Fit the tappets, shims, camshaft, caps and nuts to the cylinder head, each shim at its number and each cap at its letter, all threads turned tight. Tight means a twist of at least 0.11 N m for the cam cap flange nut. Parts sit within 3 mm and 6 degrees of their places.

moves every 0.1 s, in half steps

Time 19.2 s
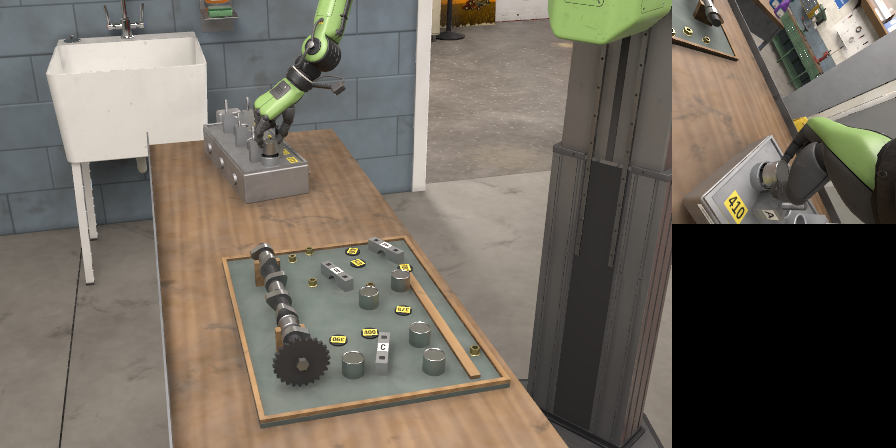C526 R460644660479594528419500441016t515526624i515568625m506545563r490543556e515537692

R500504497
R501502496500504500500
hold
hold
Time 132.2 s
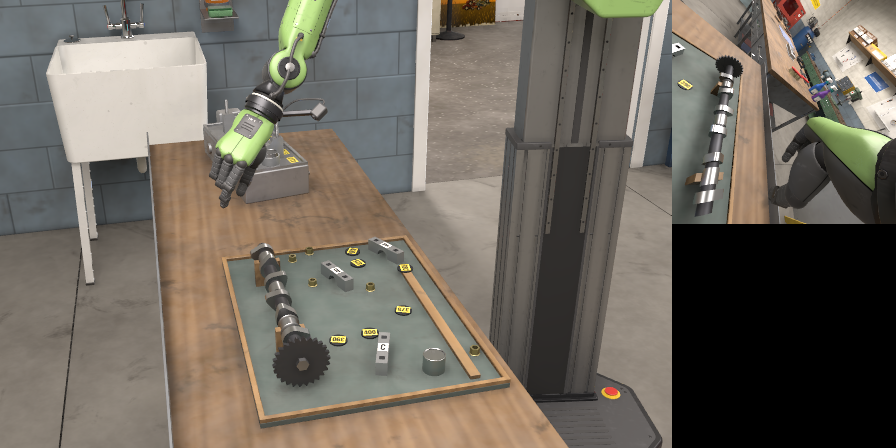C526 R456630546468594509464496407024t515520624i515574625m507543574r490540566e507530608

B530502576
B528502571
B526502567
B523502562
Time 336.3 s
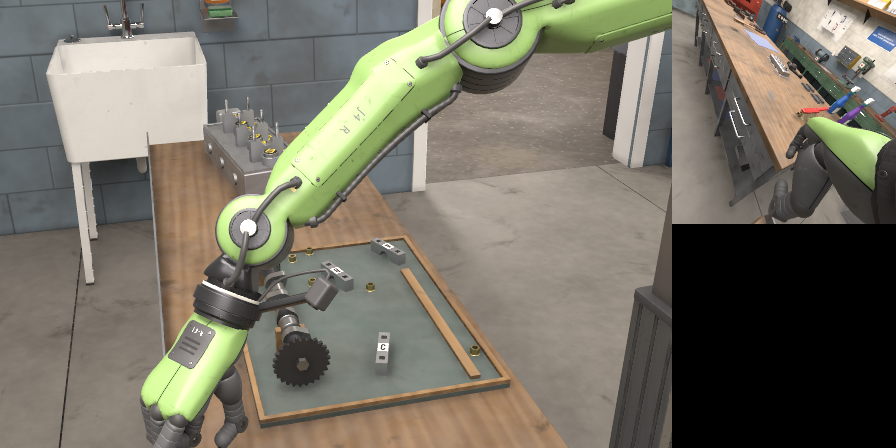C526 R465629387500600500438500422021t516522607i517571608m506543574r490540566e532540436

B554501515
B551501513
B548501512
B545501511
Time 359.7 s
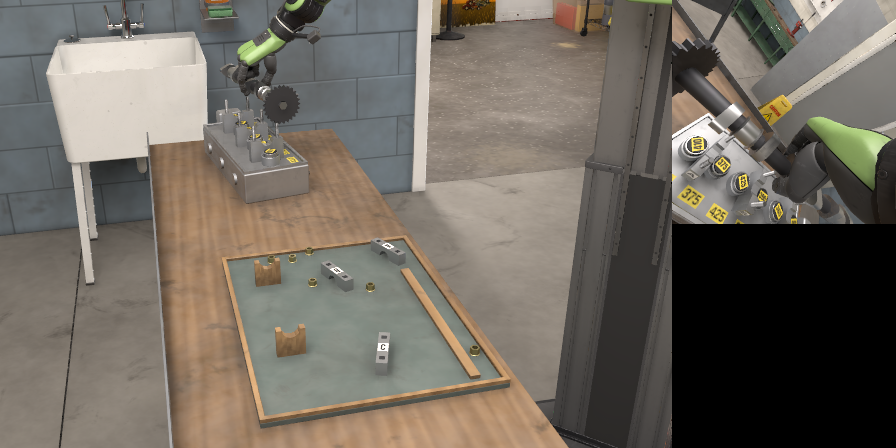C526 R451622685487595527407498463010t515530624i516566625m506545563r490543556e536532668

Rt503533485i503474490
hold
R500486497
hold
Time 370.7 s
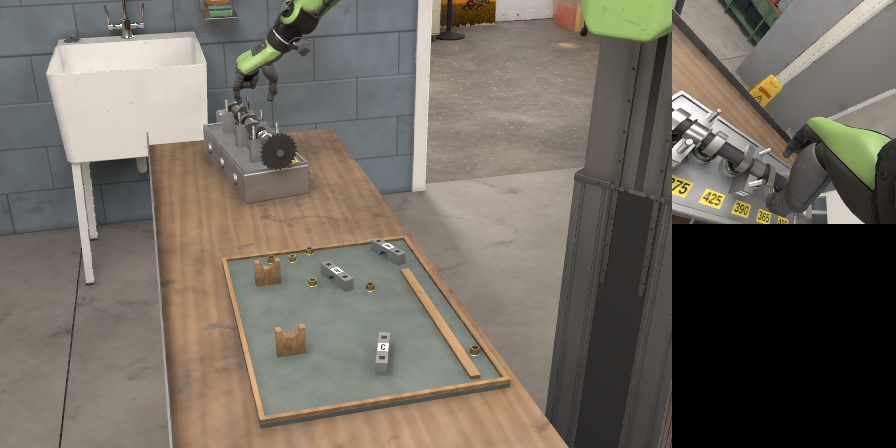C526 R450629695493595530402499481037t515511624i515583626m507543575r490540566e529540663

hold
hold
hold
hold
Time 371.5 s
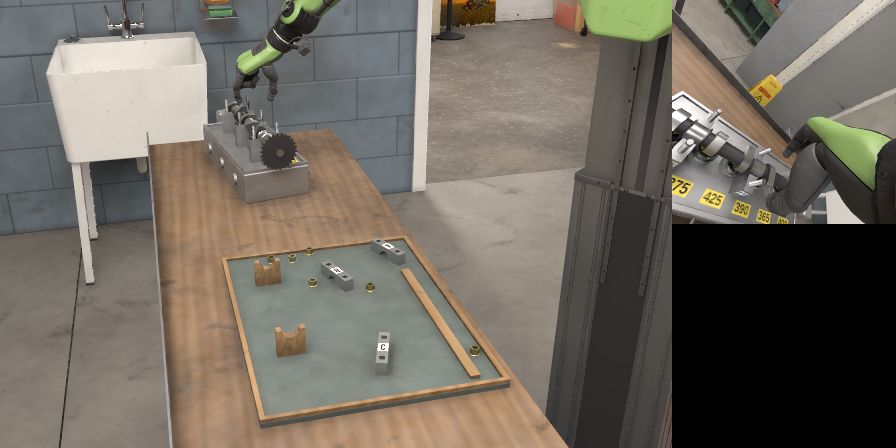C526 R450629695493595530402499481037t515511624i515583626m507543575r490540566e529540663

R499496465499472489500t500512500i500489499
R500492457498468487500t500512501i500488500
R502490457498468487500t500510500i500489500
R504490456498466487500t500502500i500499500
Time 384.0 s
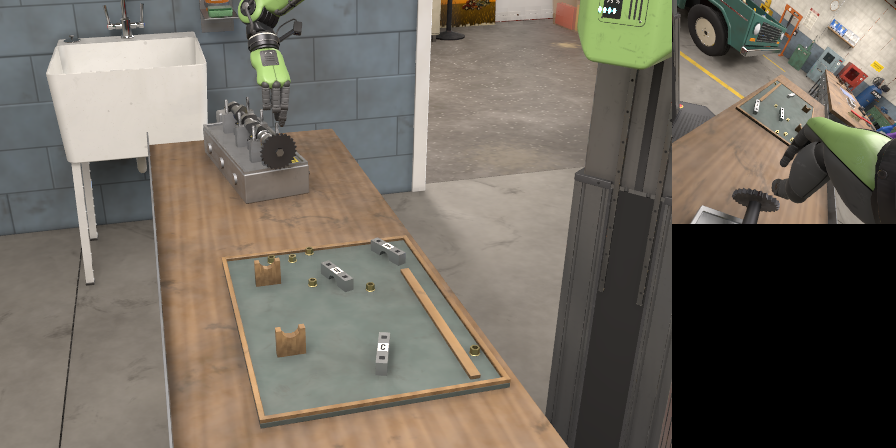C526 R468626638501600499526499403013t515527624i515566625m507544574r490540566e516540648

R525526400497486495500t500475500i499525500
R532524404495486496500t501474500i500527500
R540520408495486496500t500479500i500520500
R547518411495486496500
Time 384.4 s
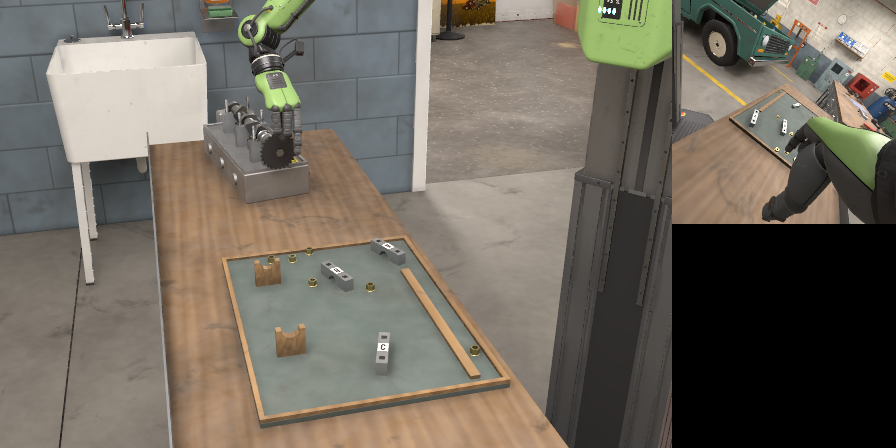C526 R474631618505600497535496407059t515497625i515598625m507544574r490540566e513536643

R553516411497486495500
R559512413497488495500
R563508417497488495500
R570506425497486495500
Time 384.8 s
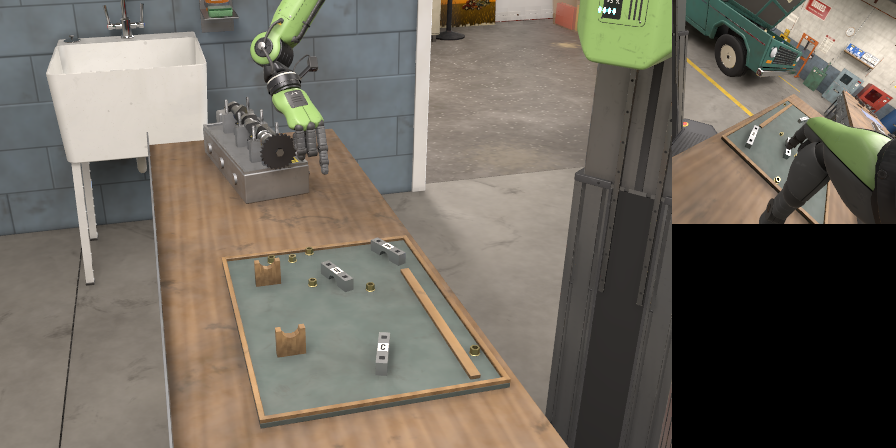C526 R487634600509600496544492410065t515492624i515601625m507544574r490540566e510533637

R574502429497486495500
R579500433497486495500
R583496437497486495500
R585492444500486494500
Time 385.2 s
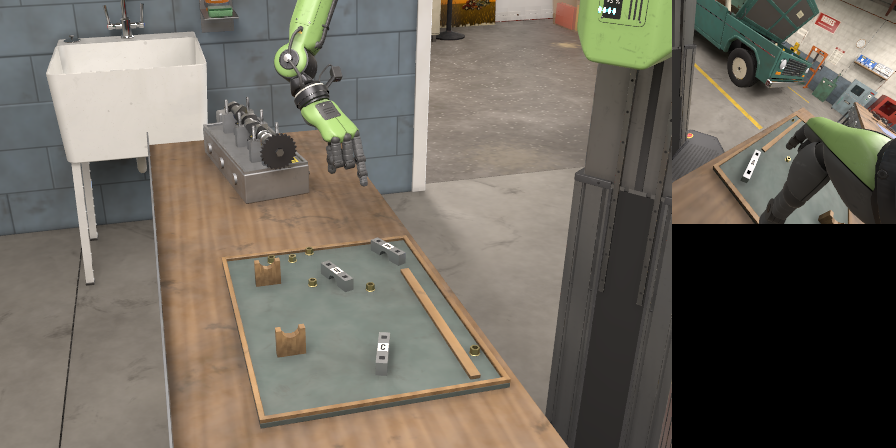C526 R501635587513599496552490415065t515492624i515601625m507544574r490540566e509529632

R584490451500488494500
R574490463498490496500
R555490476498492496500
R528494489
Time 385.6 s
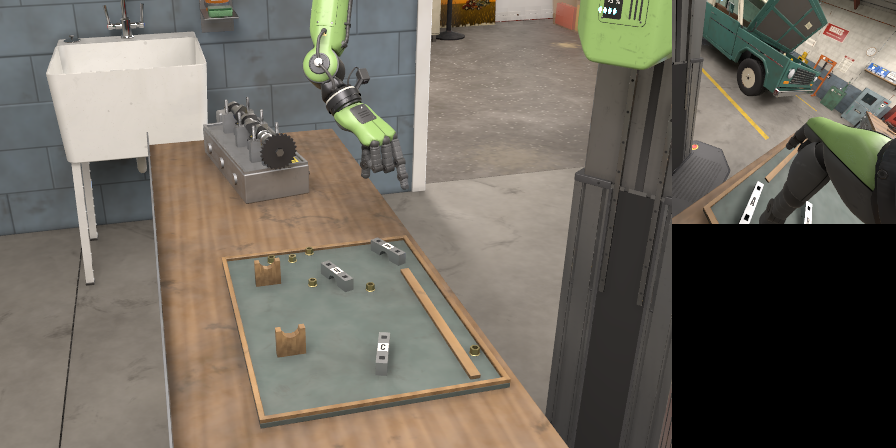C526 R519633577517598497559487420065t515492624i515601625m507544574r490540566e508526628

hold
hold
hold
hold
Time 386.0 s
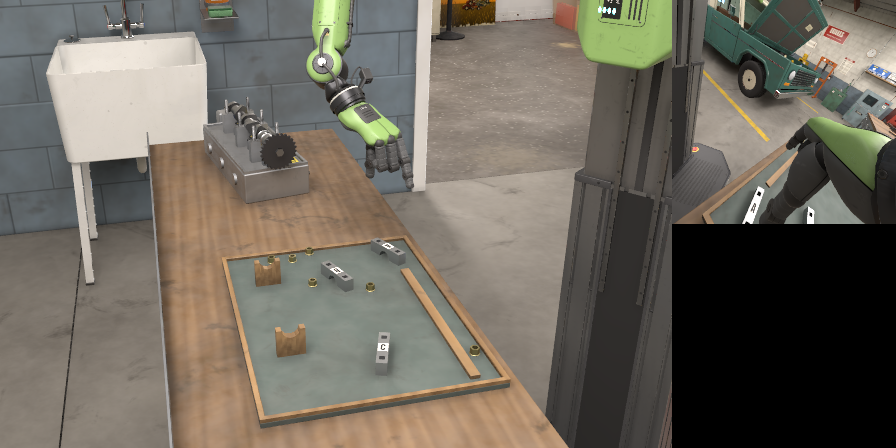C526 R520633577517598496559487421065t515492624i515601625m507544574r490540566e508526628

hold
R501508498e500506500
R500522500e500520500
R500538500e500536500
R500550500e500544500
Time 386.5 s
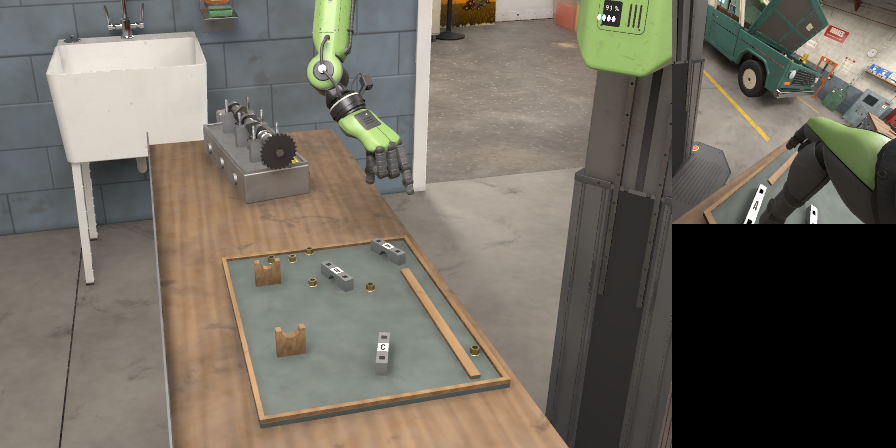C526 R520636577517598497559487421065t515492624i515601625m507544574r490540566e508530628

R501558498e500548500
R500556497e500548500
R500550497e500546500
R498550496e500546500
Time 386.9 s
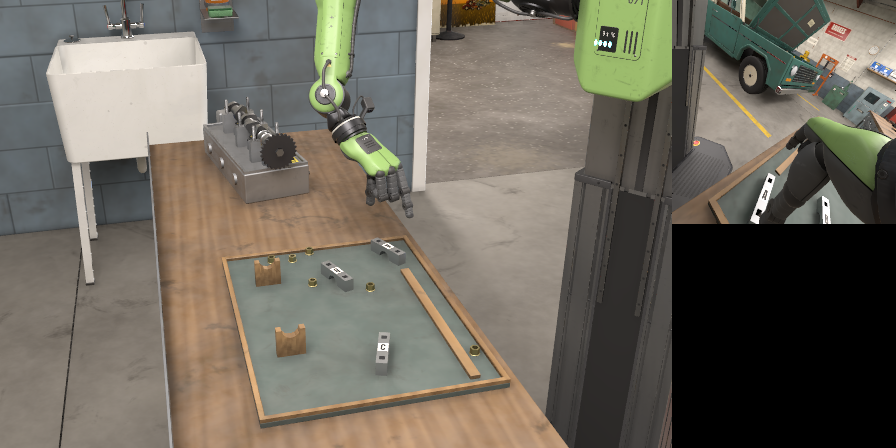C526 R520648577516599497559488420065t515492624i515601625m507544574r490540566e508541628

R498548496e500544500
R498550496e500544500
R498548496e500544500
R500538497e500542500
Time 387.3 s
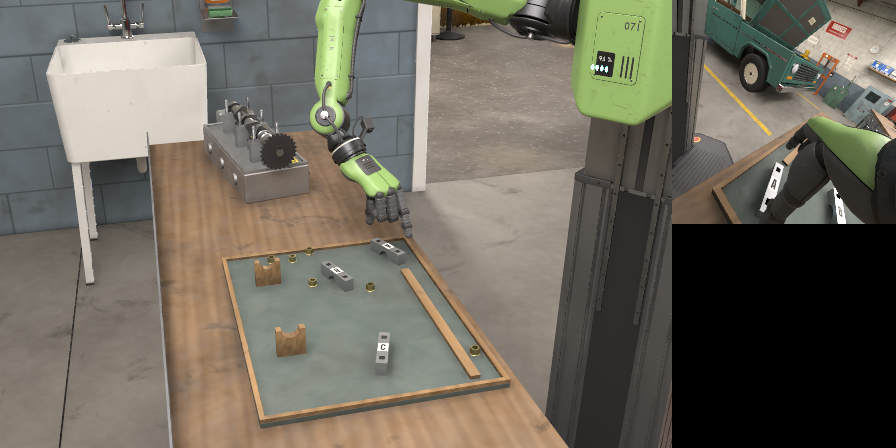C526 R520657577516599497559488420065t515492624i515601625m507544574r490540566e508551628

R500520497e500526500
hold
hold
hold
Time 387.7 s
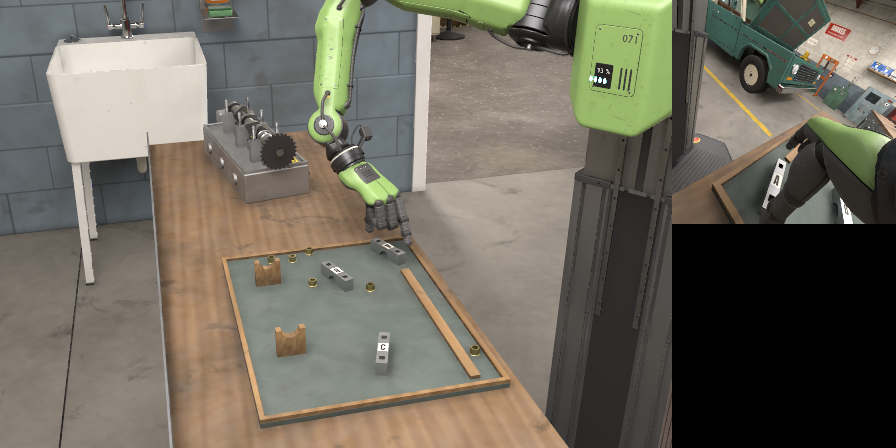C526 R520660577518598496559487421065t515492624i515601625m507544574r490540566e508554628

hold
R500504500500500503500
R501516498502500513500
R503530497503500521500
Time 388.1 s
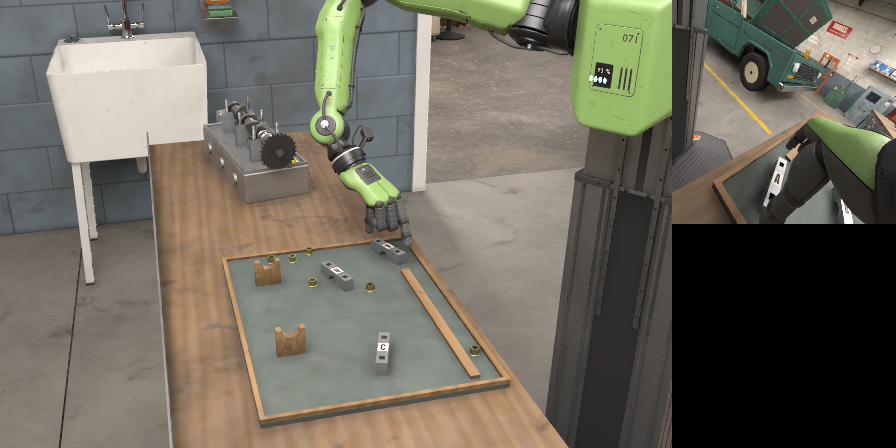C526 R520662577514599497560489420065t515492624i515601625m507544574r490540566e507554628

R505532497505500525500
R504528498506502524500
R501514498
R501504498502500504500
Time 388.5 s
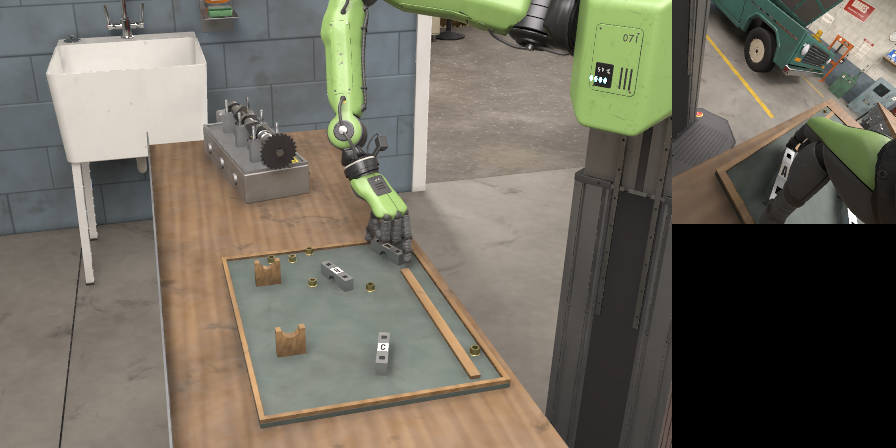C526 R520667576499600500560501420065t515492624i515601625m507544574r490540566e507554626

hold
Rt500508500i500491500
Rt500511500i500487500
Rt500511500
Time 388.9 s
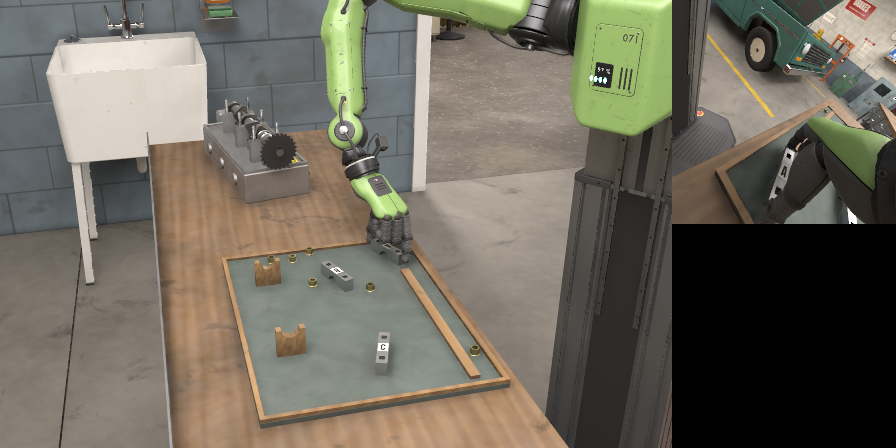C526 R520667576499600501560501420059t515496625i515595626m507544574r490540566e507554625

Rt500502500i500500499
Rt500503501i500496501m500500499
R500500500t500508501i500489501m500500497r500500497
Rt501513501i501484501
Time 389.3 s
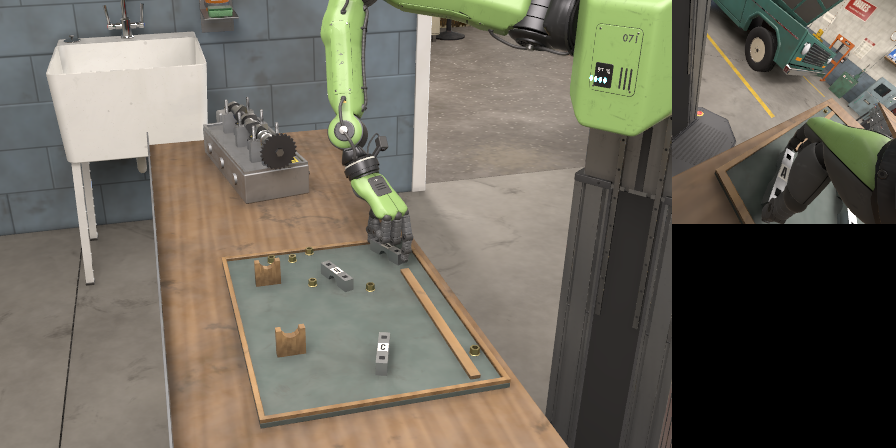C526 R520667576499600501560501420053t515500625i515591625m507544573r490540565e507554625

Rt501514501i501486501m500500497r500500497
Rt500515500i501485500m500500497r500500497
Rm500500497
Rm500500497r500500497
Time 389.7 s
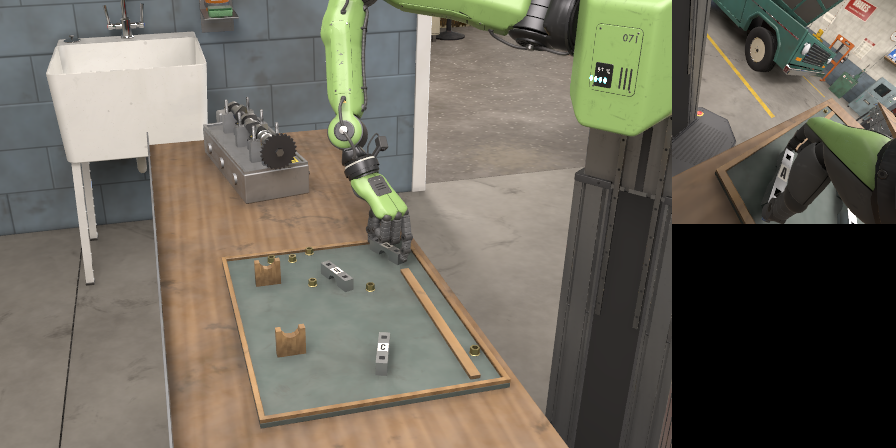C526 R520667576499600501560501420052t515500625i515590626m507544569r490540561e507554626

Rm500500497r500501497
hold
R500498500t501516501i501486500m500500497r500501498
R500490500e500490503
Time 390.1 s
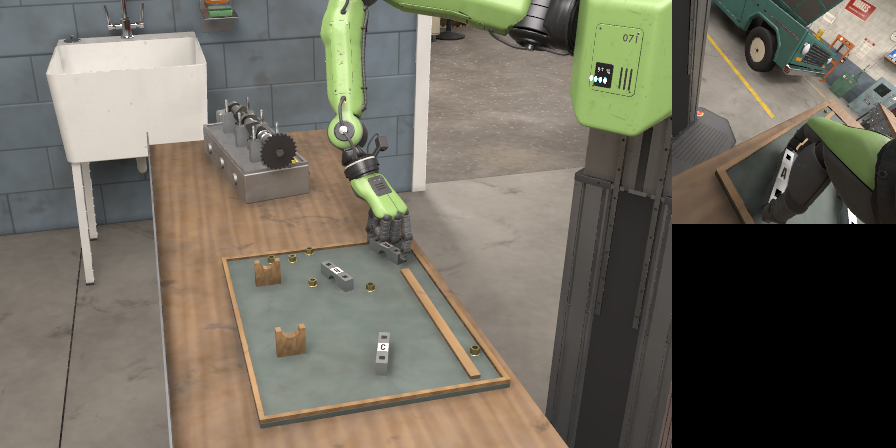C526 R520667576499600501560501420052t515500624i515590626m507544566r490541558e507554626

R500476500m500500497r500501498e500476503
R501462498e502464501
R503452500e502458501
R502444501e502454501
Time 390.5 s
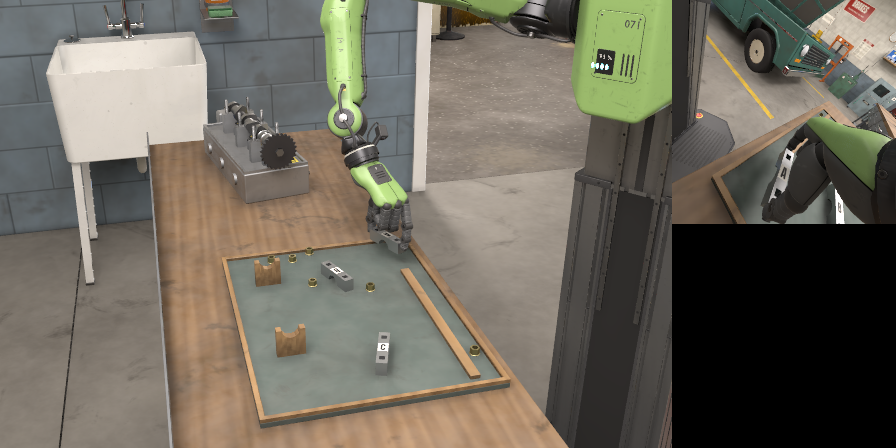C526 R520660576499600500560501420052t515501625i515590626m507544563r490542556e507547626

R500442503e502452501
R500444503e500454500
R500448503e500454500
R502448504e500456500
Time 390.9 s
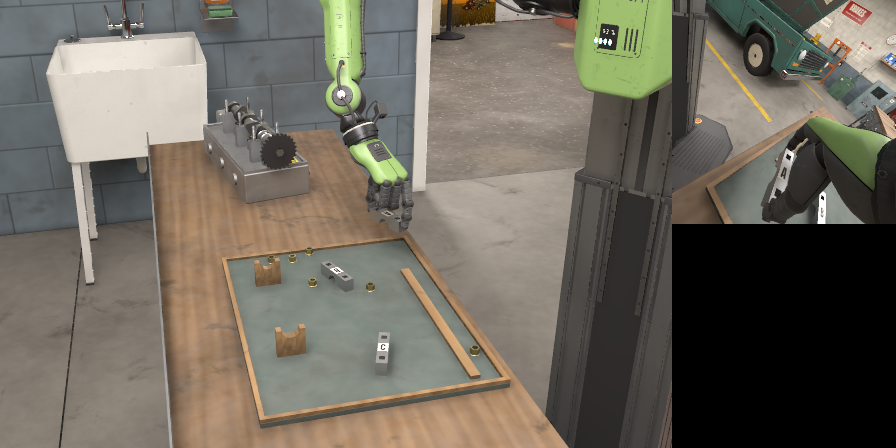C526 R520649576500600500560500420052t515501625i515590626m507544563r490542556e507537625

R502448504e502456501
R502448504e502456501
R500450506e502456501
R500450506e502456501
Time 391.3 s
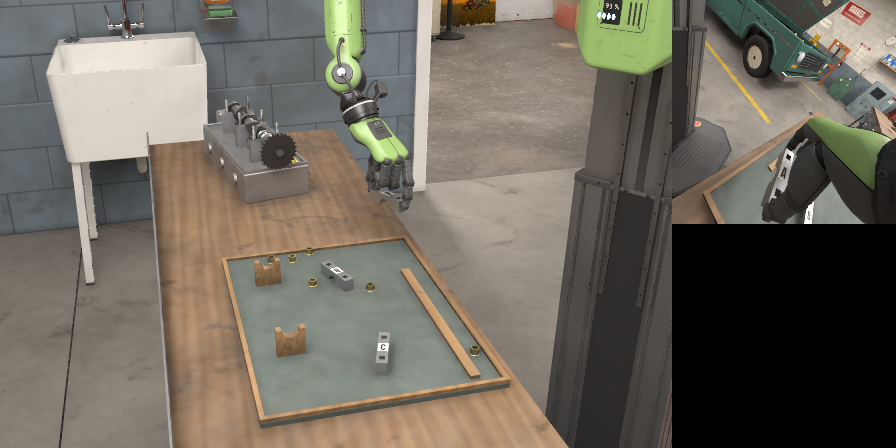C526 R520640576500600500560500420052t515501625i515590626m507544563r490542556e507527625

R502448504e502456501
R502448504e500454500
R502450504e500456500
R502452504e500456500
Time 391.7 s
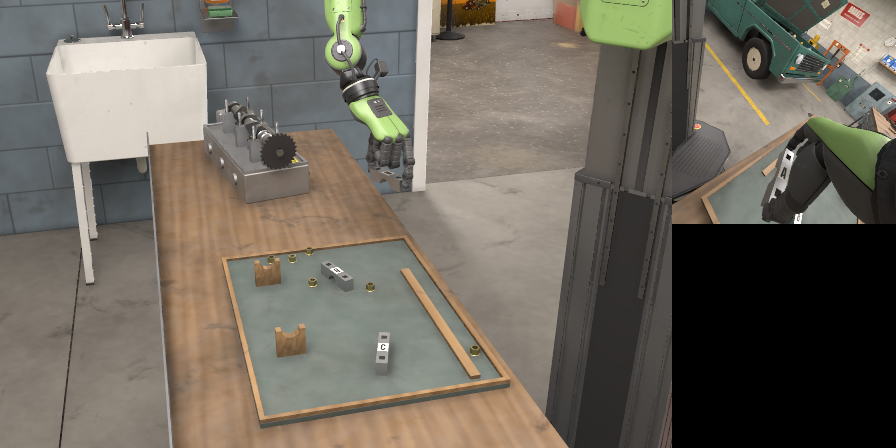C526 R520631576500600500560500420052t515501625i515590626m507544563r490542556e507517626

R502460504e500458503
R500474503e500472503
R502488501
hold
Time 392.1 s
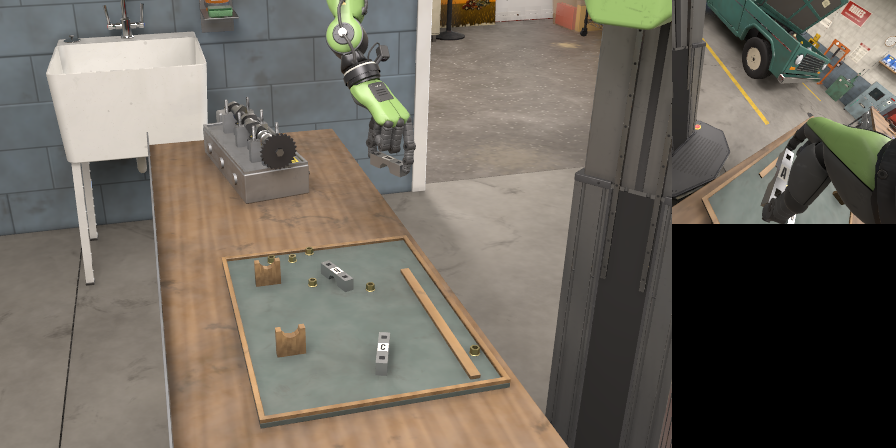C526 R520624577499600500560501420052t515501625i515590626m507544563r490542556e507511626

R500500497
hold
hold
hold
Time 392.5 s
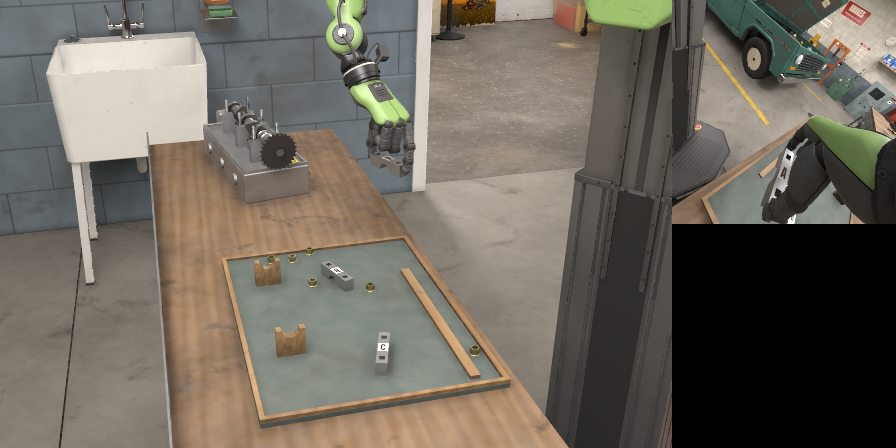C526 R520624576499600501560501420052t515501625i515590626m507544563r490542556e507511625

R494498500500502500500
R480500504500510500500
R457504510500522500500
R432506521499534502500
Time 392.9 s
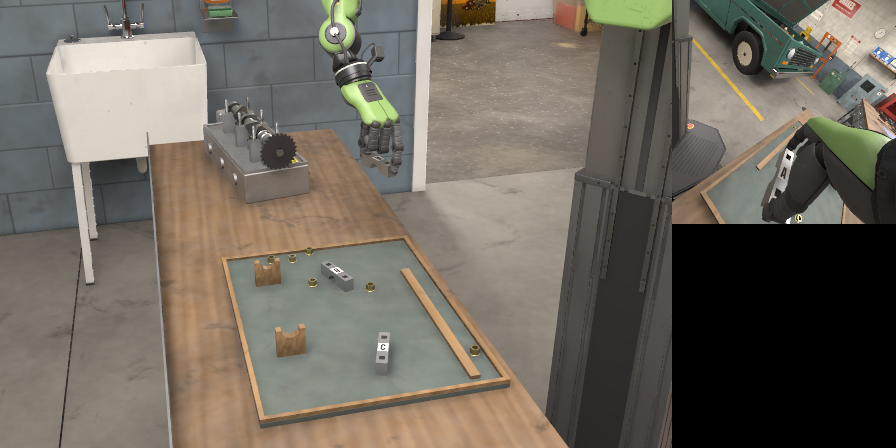C526 R513625578499600501551501414052t515501625i515590625m507544563r490542556e507512628

R407506531499546502500
R389506547500558500500t502515501i500486500m500501499r500501500
R374506561502568501500
R364504575502576501500
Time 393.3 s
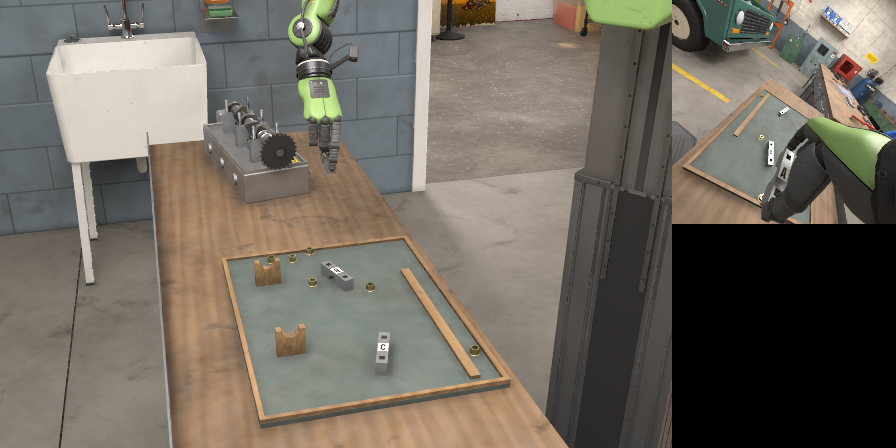C526 R489626589499600501509501400052t516500625i515590625m507545562r490543556e512517640

R361500591500582500500
R366498607500584500500
R377498618499584502500
R394496623499580502500
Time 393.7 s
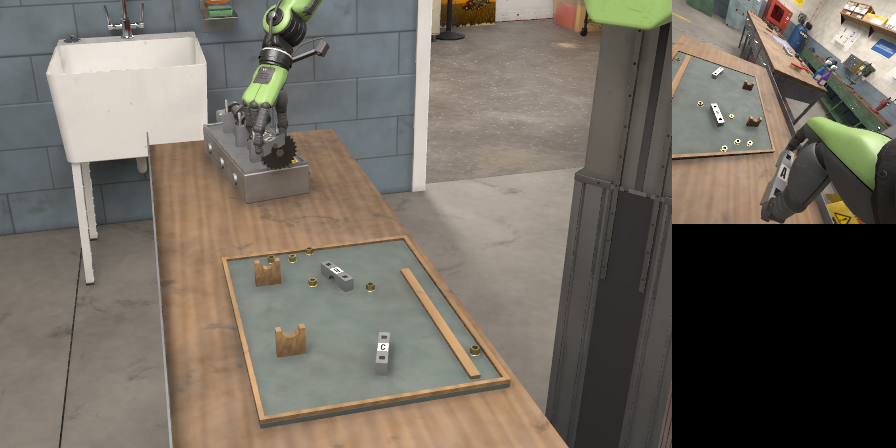C526 R465626608500600500457500410052t516500625i515590625m507545562r490543556e517524650

R411494622502572501500
R430492612502562501500t499515500
R450492594502552501500
R467494572502538501500
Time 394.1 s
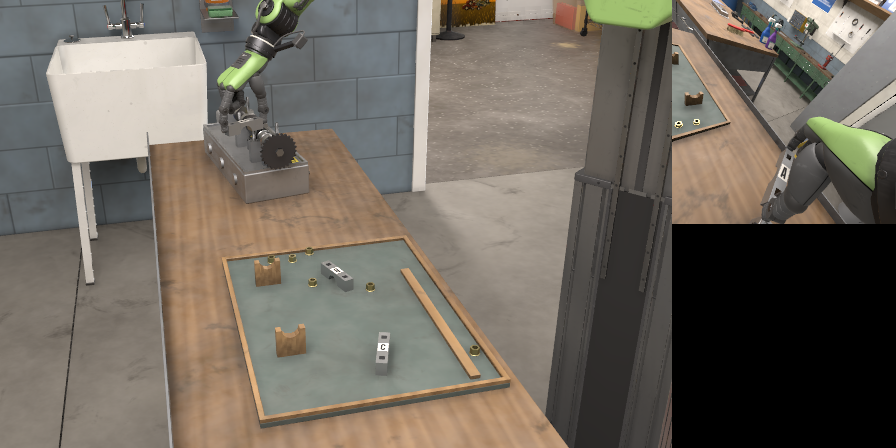C526 R449624634500600500419500442052t515501624i515590625m507545562r490543556e520527654

R481496544502522501500
R492500519
R497500503500502500500
hold
hold
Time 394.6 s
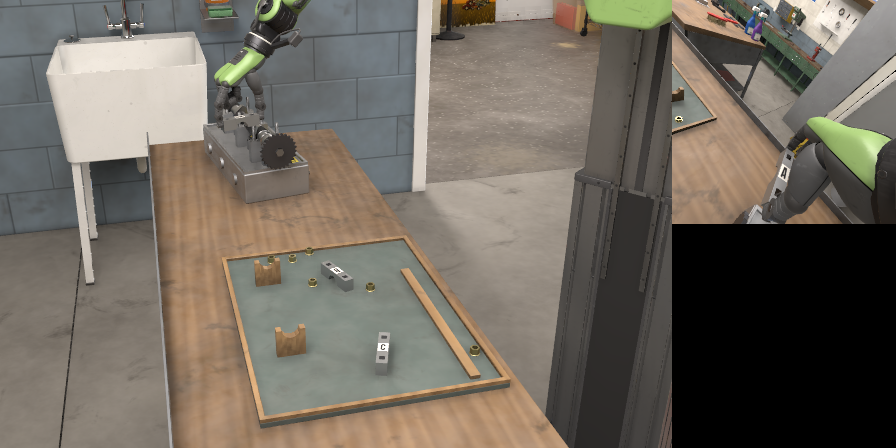C526 R447624638500600500415500447052t515501624i515590625m507545562r490543556e521528654

R501500498502500501500
B500500492
B500500475
R500498503 B500500457
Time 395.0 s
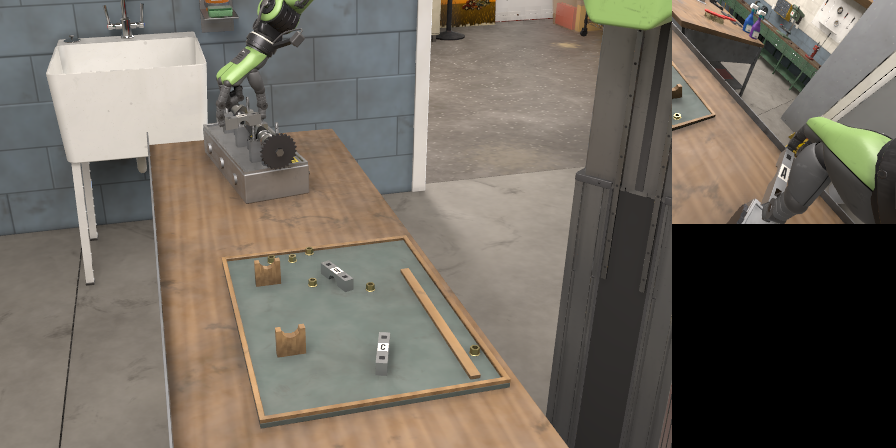C526 R448624643500600500414500450052t515501624i515590625m507545562r490543556e522528657

B500500449
R503498505 B500500453
B500500467
R500498494500500500500
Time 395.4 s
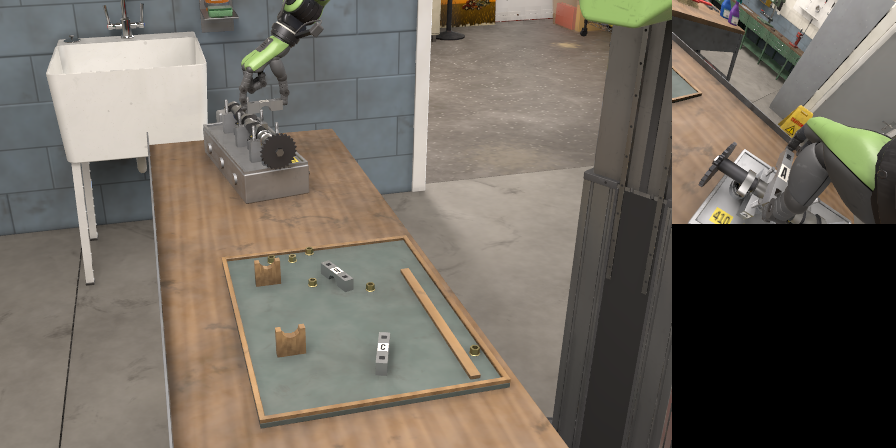C526 R458624668500600500408500462052t515500624i515590625m507545562r490543556e533528671

R498498490
hold
hold
hold
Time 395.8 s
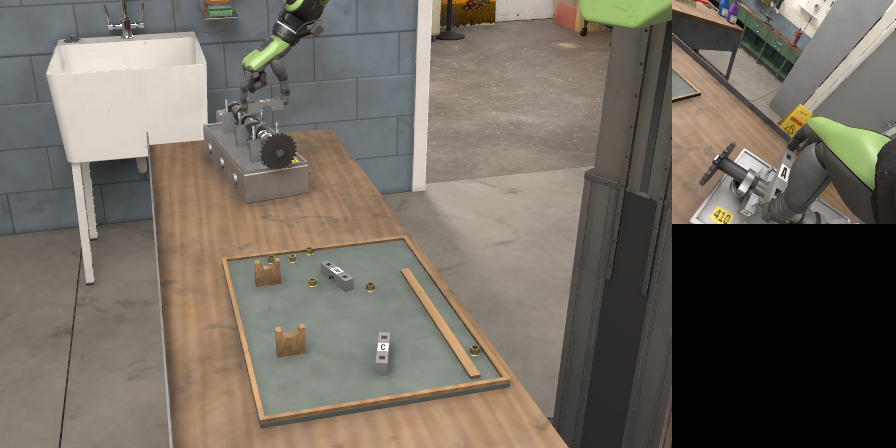C526 R457624666500600500408500462052t515500624i515590625m507545562r490543556e533528671

hold
hold
hold
hold
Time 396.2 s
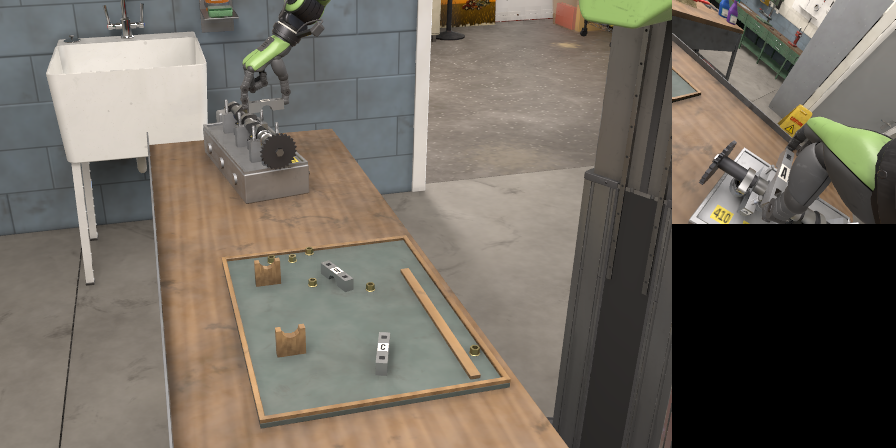C526 R458624667500600500408500462052t515500624i515590625m507545562r490543556e533528671

R500498497
R498498496501502498500t499515501i502486501
R497498495
hold
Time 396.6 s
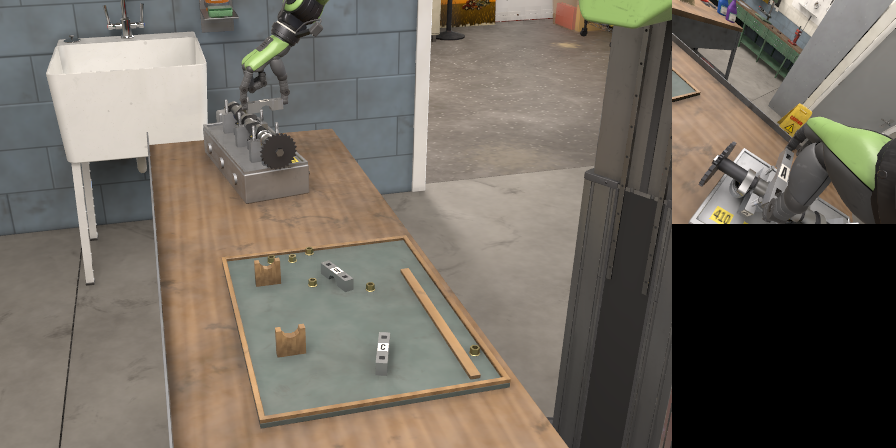C526 R457624666501600501407501463052t514501625i516591626m507545562r490543556e532527670

hold
hold
hold
R500502500
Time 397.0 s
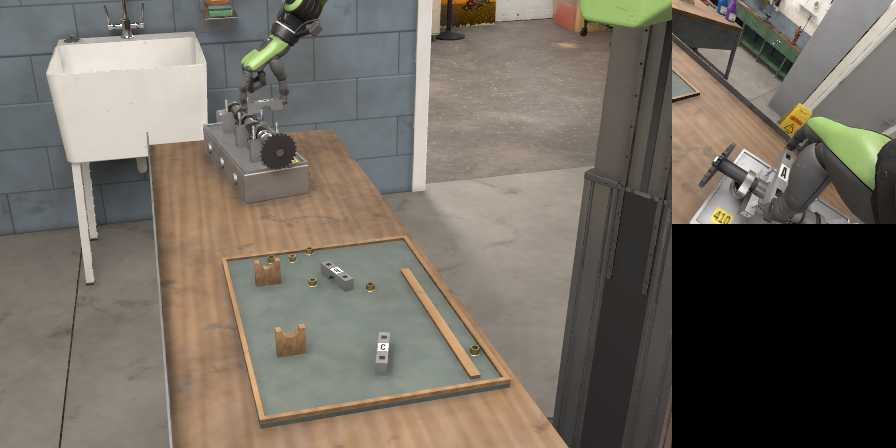C526 R457624666501600501407501463052t514501625i516591626m507545562r490543556e532527670

R500514500t502514501i500485500e500514500
R498528499e500528500
R498534499e500534500
R498526499e500526500
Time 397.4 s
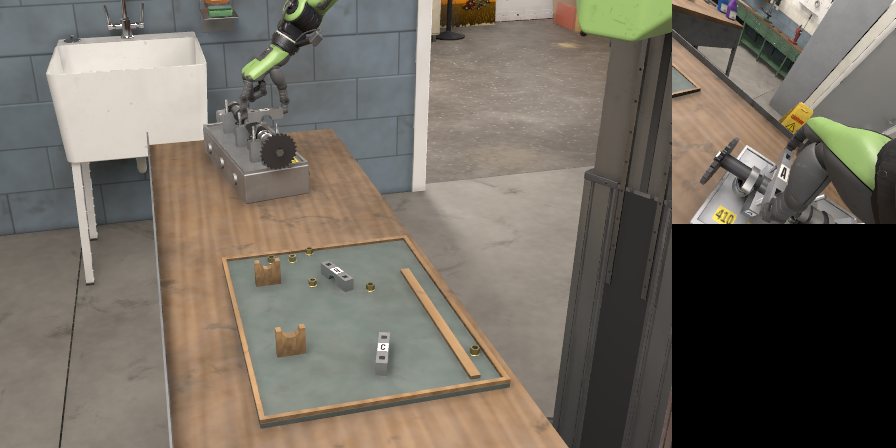C526 R457630666501600501407501463052t515500625i516590626m507545562r490543556e532532670

R500512500
hold
hold
hold
